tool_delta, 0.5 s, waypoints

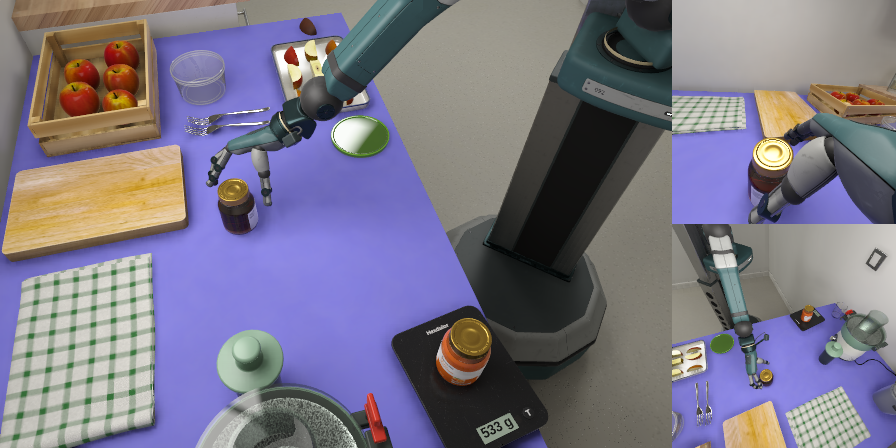R -188 724 644, -25 85 -47, -92 -5 38, 96, tips 15 -12 123, 21 106 124, 4 106 125. Camera 809, -1 79 61, 100 1 0

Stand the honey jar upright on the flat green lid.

R500500520501500499489t500511503i500493502m501495500
